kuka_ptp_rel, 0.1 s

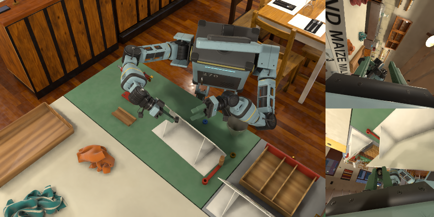R joints 141 48 -110 80 -23 64 78, 583 -183 295, 5 83 -55, -86 -24 -44, 15. L joints 86 11 -44 112 -150 54 121, 571 -78 350, 66 -75 -5, 9 2 100, 54. Torso joints 397. Base. Camera 1512 17 1501, -62 -17 -76, -26 97 0

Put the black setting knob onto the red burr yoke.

R: PTP_REL {A1 1.79, A2 -0.71, A3 -1.75, A4 -0.09, A5 3.19, A6 -0.28, A7 6.36}
R: GRIP(0.0)
L: PTP_REL {A1 -0.23, A2 0.00, A3 -0.08, A4 -0.07, A5 -0.10, A6 -0.16, A7 -0.03}
SET_torso({t1 1.2})
